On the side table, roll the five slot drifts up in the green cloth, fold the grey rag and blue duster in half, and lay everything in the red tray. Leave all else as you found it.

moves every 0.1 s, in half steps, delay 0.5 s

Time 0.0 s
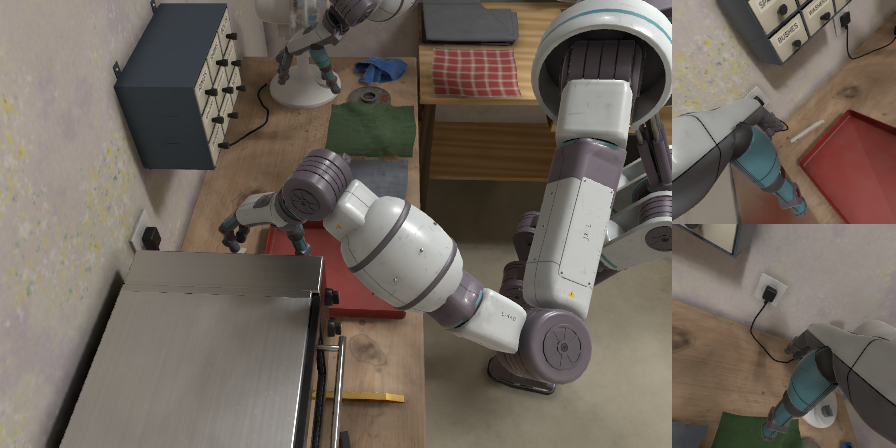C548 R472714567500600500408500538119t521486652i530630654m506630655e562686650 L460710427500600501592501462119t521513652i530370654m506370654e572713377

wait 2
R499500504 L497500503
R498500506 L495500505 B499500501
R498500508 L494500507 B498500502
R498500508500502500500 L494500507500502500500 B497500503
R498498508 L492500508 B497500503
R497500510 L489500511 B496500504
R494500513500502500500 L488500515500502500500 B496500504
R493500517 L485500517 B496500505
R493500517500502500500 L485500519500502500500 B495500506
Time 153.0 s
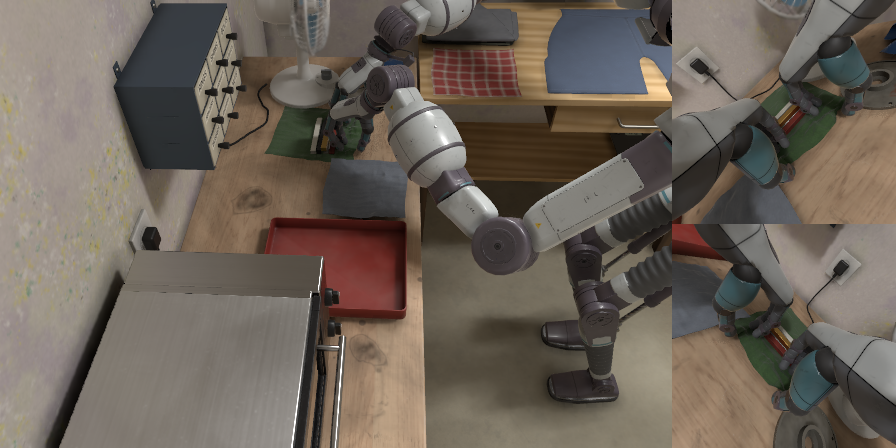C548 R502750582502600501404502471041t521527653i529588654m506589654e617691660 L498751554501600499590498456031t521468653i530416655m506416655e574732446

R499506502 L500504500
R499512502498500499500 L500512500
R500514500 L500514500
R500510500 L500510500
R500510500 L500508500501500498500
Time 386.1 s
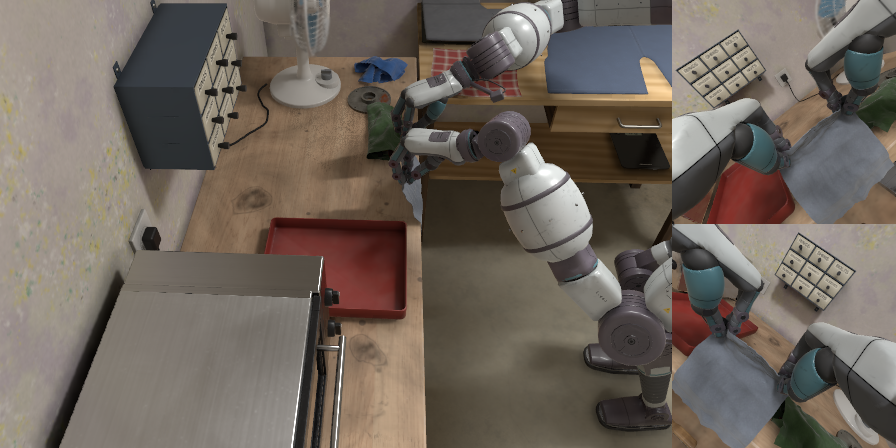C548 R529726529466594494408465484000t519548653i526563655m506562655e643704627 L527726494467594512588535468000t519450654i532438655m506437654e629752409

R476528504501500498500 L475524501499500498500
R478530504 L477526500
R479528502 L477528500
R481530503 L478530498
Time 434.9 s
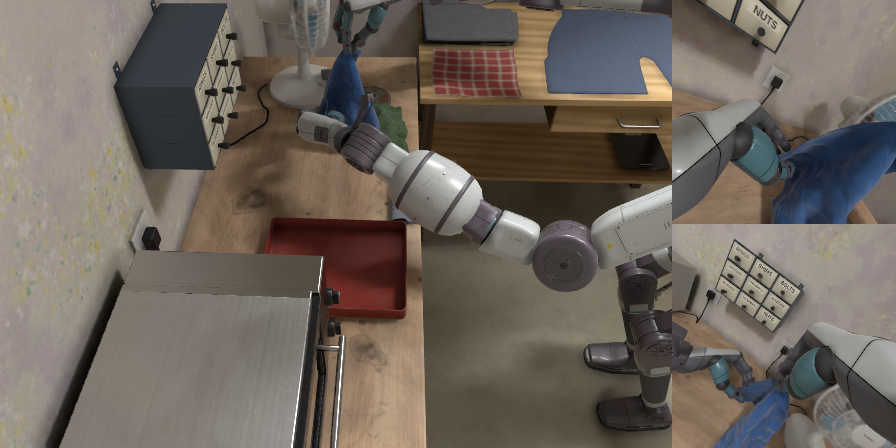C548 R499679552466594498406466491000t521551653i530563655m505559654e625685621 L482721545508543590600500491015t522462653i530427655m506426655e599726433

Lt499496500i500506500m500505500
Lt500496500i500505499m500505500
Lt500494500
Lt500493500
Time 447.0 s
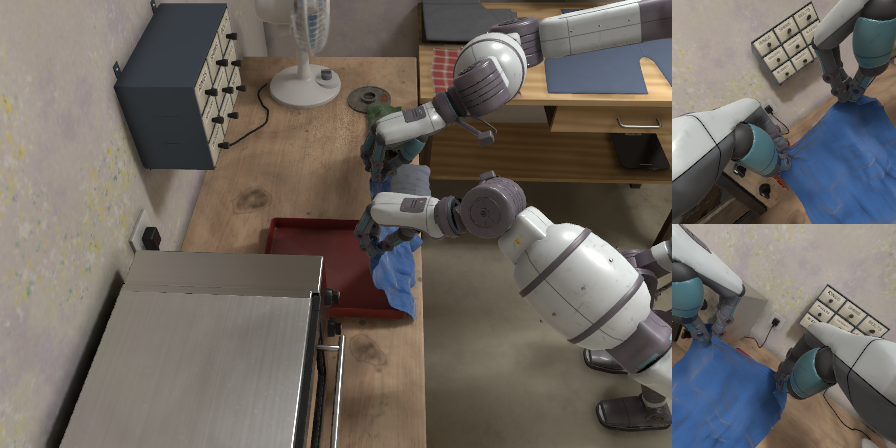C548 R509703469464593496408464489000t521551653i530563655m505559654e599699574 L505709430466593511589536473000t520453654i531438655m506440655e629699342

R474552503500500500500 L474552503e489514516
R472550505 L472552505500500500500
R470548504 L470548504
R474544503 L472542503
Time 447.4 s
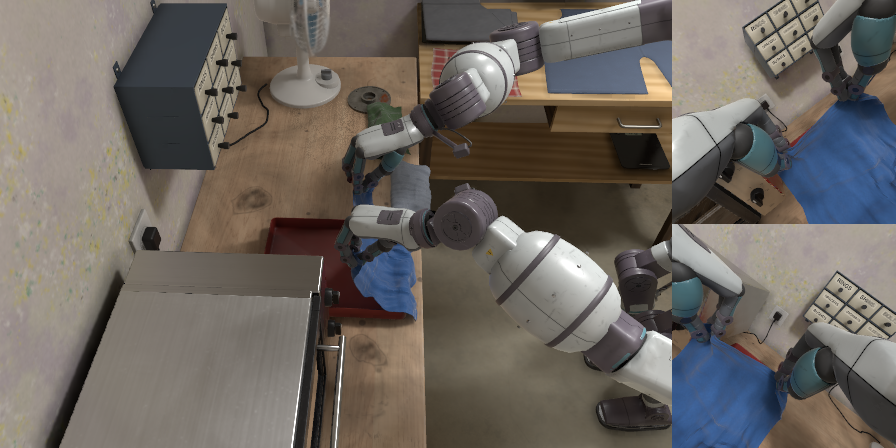C548 R501712470465594496407465488000t521551653i530563655m505559654e600703572 L497718431467594511590535472000t520453654i531438655m506440655e626703346

R477534502 L475534501
R481522503500500500500 L481524501
R487516503 L487518501
R493510502
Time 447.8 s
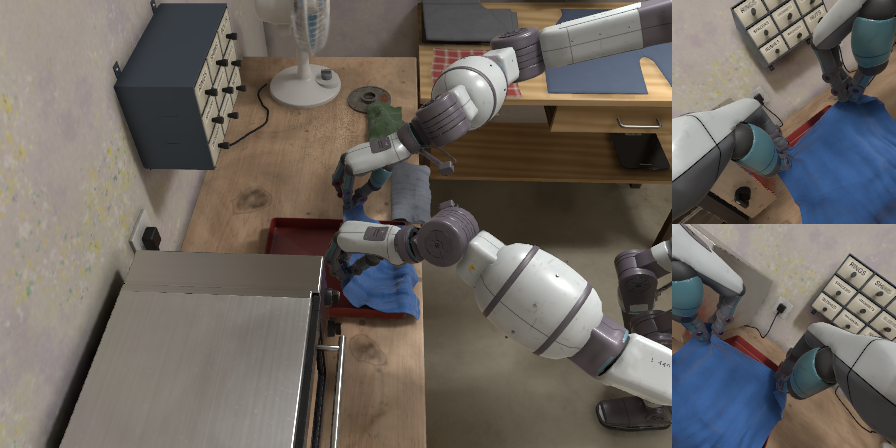C548 R495723471465594496407465488000t521551653i530563655m505559654e601705571 L492729432467594511590535472000t520453654i531438655m506440655e624707350

L498502499
hold
hold
R496500501 L496500501
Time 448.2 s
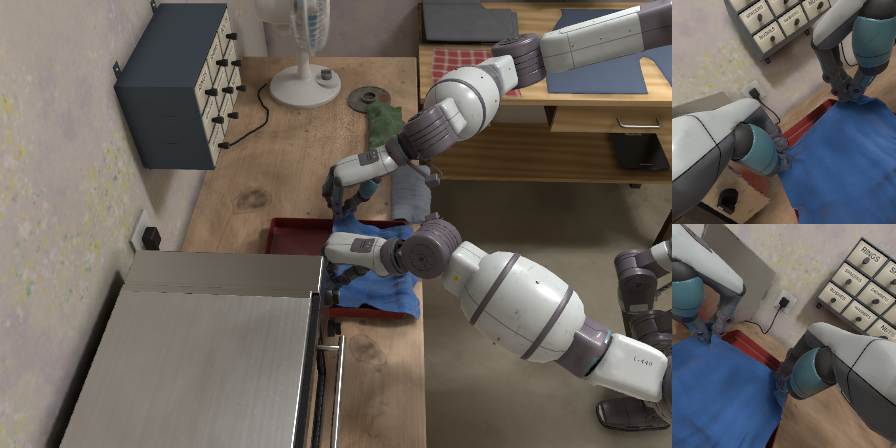C548 R490730471466594496407466488000t521551653i530563655m505559654e601707569 L487736432467594511590535472000t520453654i531438655m506440655e622709354

R491502502 L491502504
R484502504 L484504504
R480504505 L478504504
R473504507498500499500e493488494 L471502507498500499500
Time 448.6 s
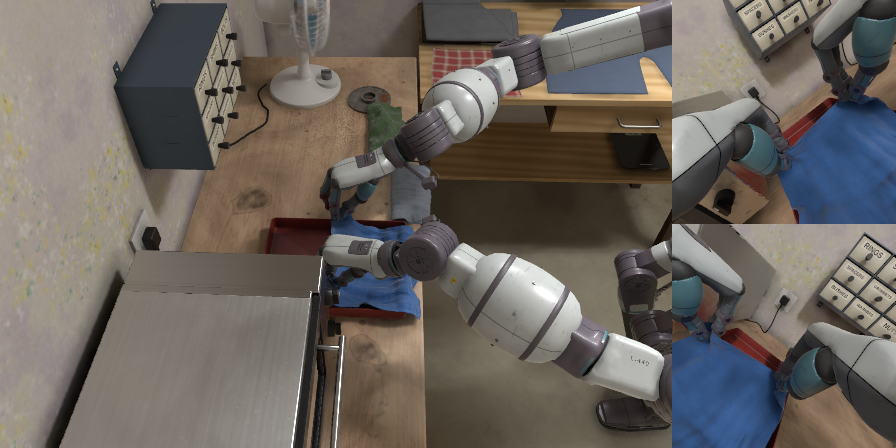C548 R490730471466594496407465488000t521551653i530563655m505559654e601707569 L486736432467594511590535472000t520453654i531438655m506440655e622710354

R469504506 L469504508
R469504508 L469504506500498500500
R476506506 L476508506
R482502505 L483502502
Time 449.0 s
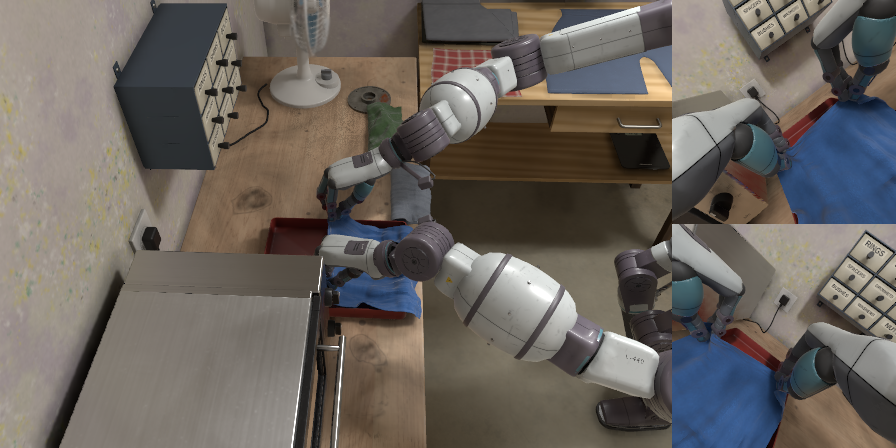C548 R487731472466594496407465489000t521551653i530563655m505559654e601707568 L483737433467594511590535472000t520453654i531438655m506440655e620710356

R489500503 L489500503
R496502501 L493500502
hold
hold
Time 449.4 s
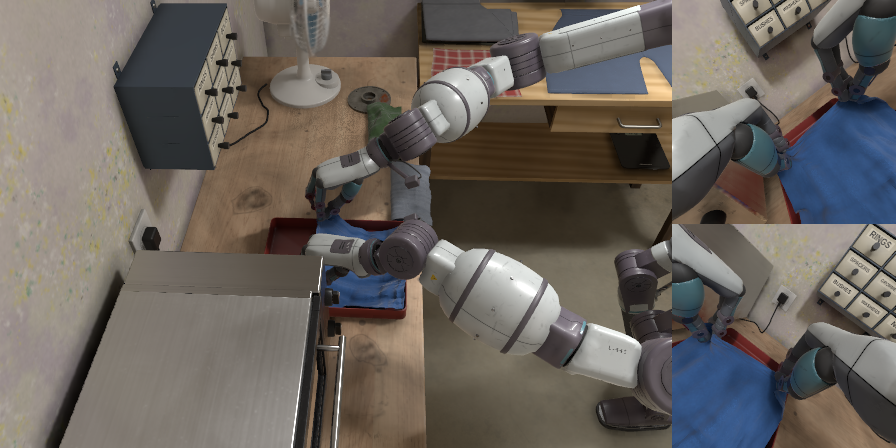C548 R481732473466594495407466489000t521551653i530563655m505559654e600705566 L477738434468594510590534473000t520453654i531438655m506440655e616710361

R500500500
hold
R502498501 L502500499
R508498500499500502500 L509498498499500502500
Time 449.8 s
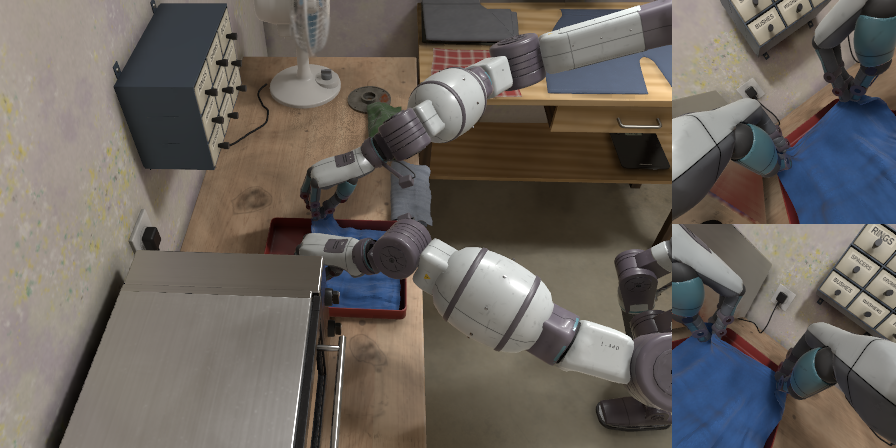C548 R479732474466594495407466489000t521551653i530563655m505559654e599705565 L475738435467594510590534473000t520453654i531438655m506440655e615710362

R515496498500500506500 L515496498500500506500
R524496496499500510500 L519494499502500509500
R530492496498500514500 L526492497503500511500
R538492496498500516500e521524529 L535490495505502514500
R545496494498500516500e523526529 L539492494506502516500
R547498494498500516500 L540494496506500516500
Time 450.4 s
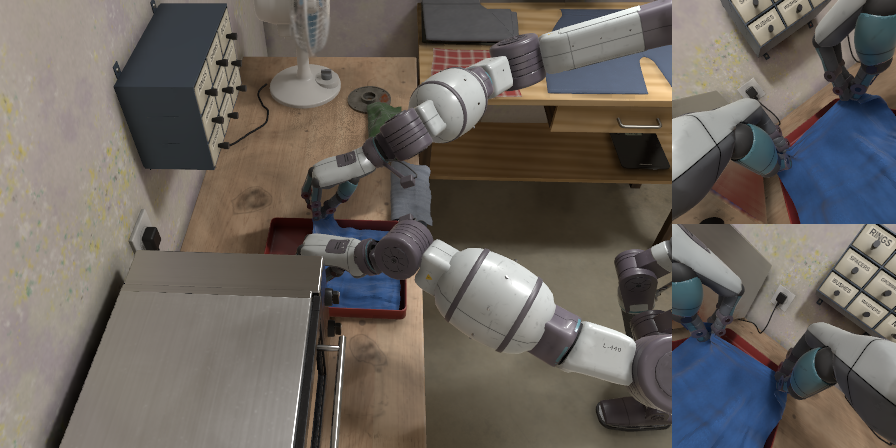C548 R480732474464593495408464489000t521551653i530563655m505559654e600706567 L477738434466593510589536473000t520453654i531438655m506440655e616711361

R545504494498500514500 L540498496504500516500
R543506495498500514500 L538500496503502513500
R543510495499500512500 L538504496503500511500e543516479
R545512494499500512500 L538506496503500511500
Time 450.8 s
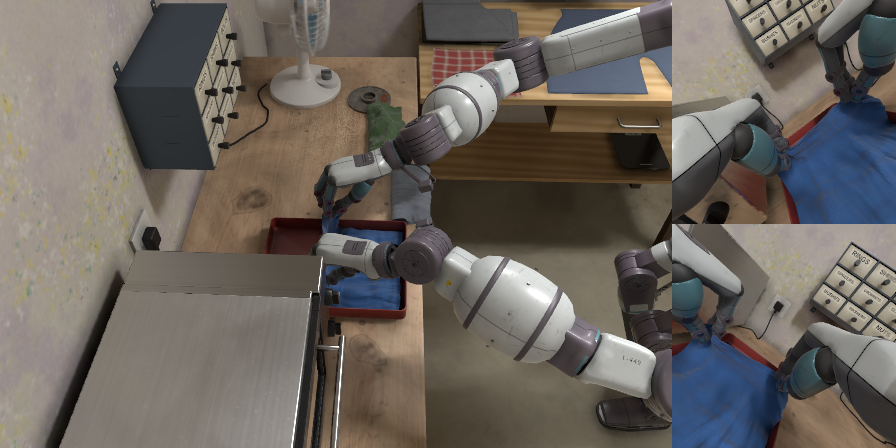C548 R488730473454588494412453490000t521551653i530563655m505559654e604711572 L483736433457589513585545474000t520453654i531438655m506440655e624714355

R545514494499500510500e525526515 L538508496503500511500
R543516495499500510500e525522515 L538508496503500511500
R540516496499500510500 L538510496503500511500
R540522496500500508500 L538514498502500509500
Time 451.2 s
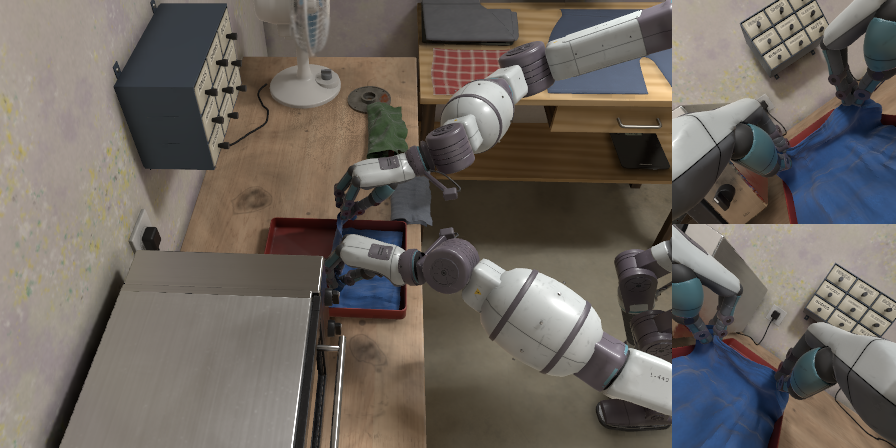C548 R497731472445583493417445490000t521551653i530563655m505559654e610718576 L491735432448584516580554475000t520453654i531438655m506440655e634718350

R538520496500500506500 L536516497502502507500
R536522495499500504500 L534516497503500505500
R536522495499500504500e521520508 L532516496501500504500
R532522496499500504500 L530516498501500504500
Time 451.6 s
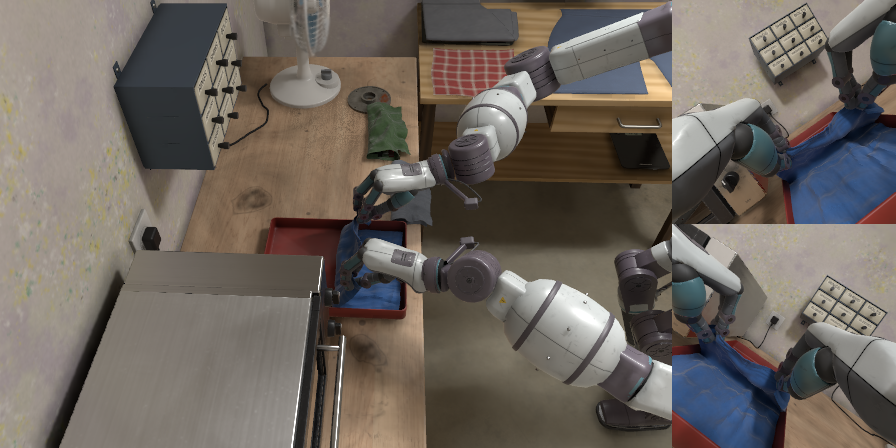C548 R506734471439579492422438491000t521551653i530563655m505559654e616724578 L499737431441579518575561477000t520453654i531438655m506440655e644723348

R523514498499500504500 L523512498501500504500
R517514498 L516510500
R511508499501500502500 L510506501
hold
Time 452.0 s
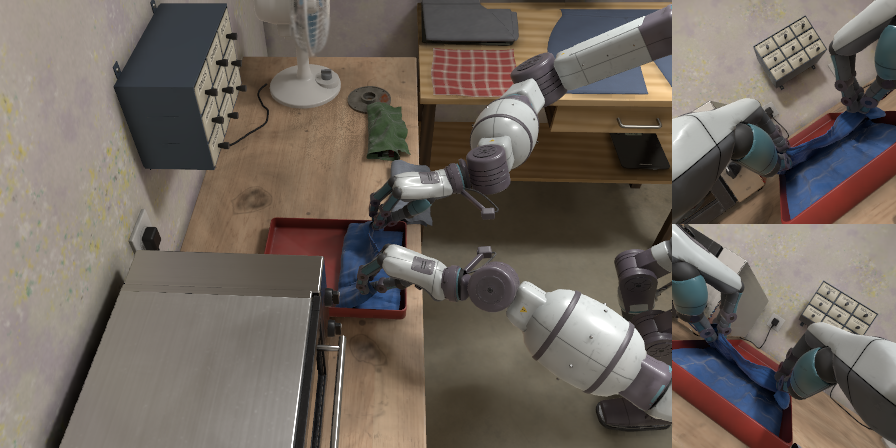C548 R514738470436576492424435491000t521551653i530563655m505559654e621730580 L507740430438576519573565477000t520453654i531438655m506440655e653728347

R502502499
hold
hold
hold
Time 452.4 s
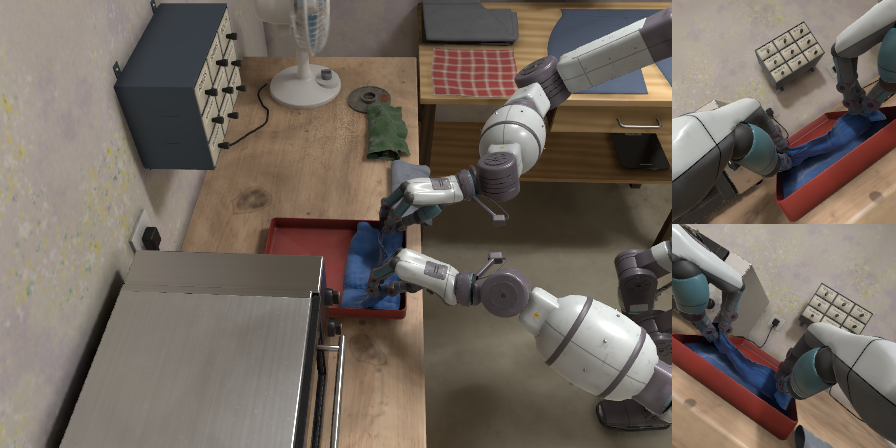C548 R518741469434575492426433491000t521551653i530563655m505559654e624732580 L510742430437575519571566478000t520453654i531438655m506440655e657731347

R502500501500498500500 L500500500501500502500
R504500501499496502500 L502502499
R508500502499494504500 L504504499
R510502501499492504500 L504502499501500502500
R512502501499490504500 L506504502
R512502503498488506500 L506506502501500504500
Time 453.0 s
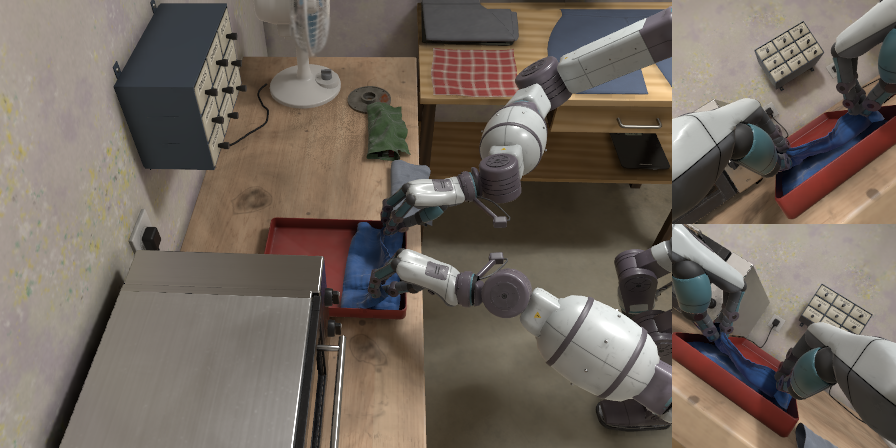C548 R518741469434574492426433491000t521551653i530563655m505559654e624732580 L511742430436575519571566478000t520453654i531438655m506440655e658731348

R512502503498488506500 L506504502
R512502501499490504500e508494523 L504504499501500502500
R508500500497492503500e504494518 L502502499
R504500501
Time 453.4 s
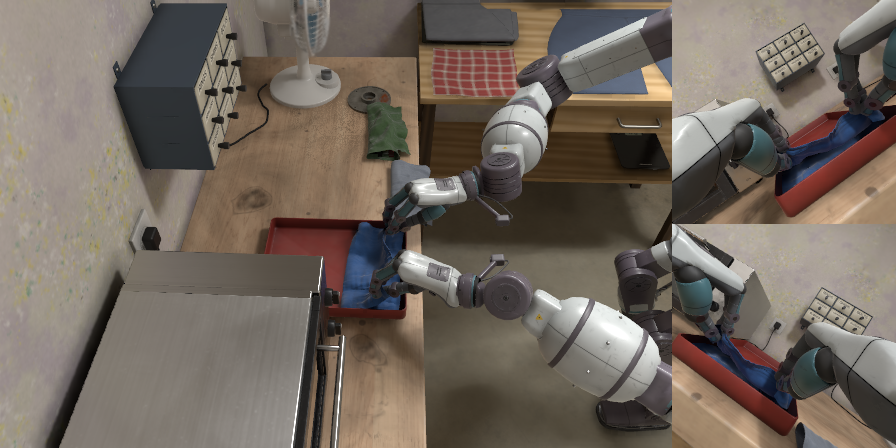C548 R520741469432573488428431488000t521551653i530563655m505559654e626732584 L511742430435573520570568479000t520453654i531438655m506440655e660733348

R502502501 L502502501
R502500501500498500500
hold
R499500502
